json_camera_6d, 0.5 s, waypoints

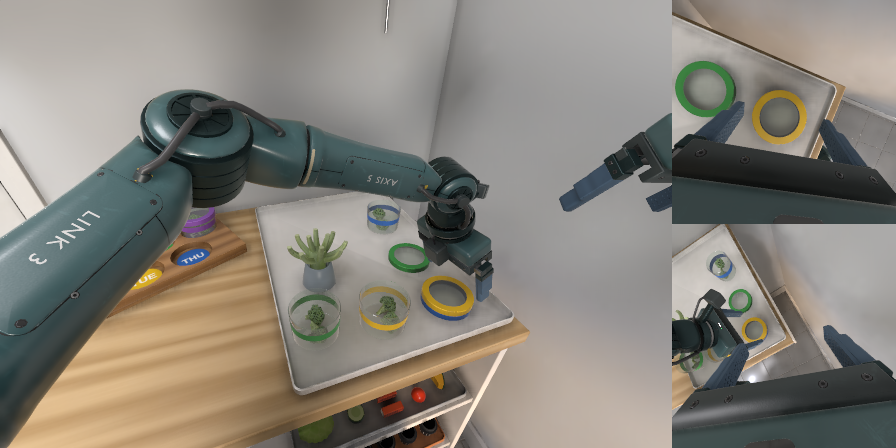R 348 -29 354, -3 42 91, 100 0 3, 105. L 219 89 523, 33 68 65, 47 48 -74, 105. Base. Head 12 33. Camera 1279, 0 -84 -54
{"right": {"position": [0.348, -0.029, 0.354], "rotation": [-0.014, -0.906, 0.422, 0.999, 0.000, 0.033], "gripper": 0.105}, "left": {"position": [0.219, 0.089, 0.523], "rotation": [0.818, -0.554, 0.158, 0.469, 0.481, -0.741], "gripper": 0.105}, "base": [0.000, 0.000, 0.000], "head": [0.201, 0.576]}

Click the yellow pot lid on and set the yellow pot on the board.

{"right": {"position": [0.349, -0.029, 0.355], "rotation": [-0.013, -0.906, 0.422, 0.999, 0.000, 0.033], "gripper": 0.105}, "left": {"position": [0.215, 0.127, 0.547], "rotation": [0.817, -0.554, 0.157, 0.469, 0.481, -0.741], "gripper": 0.105}, "base": [0.000, 0.000, 0.000], "head": [0.201, 0.576]}
